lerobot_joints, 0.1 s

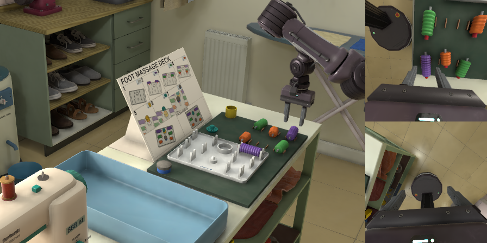R joints 145 3 -134 120 -32 32 -159, 376 -22 135, 0 0 -100, 0 -100 0, 110. L joints -36 127 23 125 -59 14 112, 390 296 84, -1 0 -100, 58 81 0, 47. Torso joints 747. Base. Camera -1269 884 897, 89 -10 -44, -9 -100 5
{"right_j1.pos": 144.8, "right_j2.pos": 3.5, "right_j3.pos": -133.9, "right_j4.pos": 120.0, "right_j5.pos": -32.0, "right_j6.pos": 31.6, "right_j7.pos": -158.9, "right_grip.pos": 100, "left_j1.pos": -35.9, "left_j2.pos": 127.0, "left_j3.pos": 23.2, "left_j4.pos": 124.7, "left_j5.pos": -58.5, "left_j6.pos": 13.9, "left_j7.pos": 111.9, "left_grip.pos": 43, "t1.pos": 747.3, "forward.pos": 0.0, "left.pos": 0.0, "turn_left.pos": 0.0}

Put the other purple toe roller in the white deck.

{"right_j1.pos": 144.9, "right_j2.pos": 3.5, "right_j3.pos": -133.8, "right_j4.pos": 120.1, "right_j5.pos": -32.0, "right_j6.pos": 31.6, "right_j7.pos": -158.8, "right_grip.pos": 100, "left_j1.pos": -38.6, "left_j2.pos": 127.7, "left_j3.pos": 24.5, "left_j4.pos": 123.9, "left_j5.pos": -57.3, "left_j6.pos": 12.9, "left_j7.pos": 118.1, "left_grip.pos": 43, "t1.pos": 747.3, "forward.pos": 0.1, "left.pos": 0.0, "turn_left.pos": 0.0}
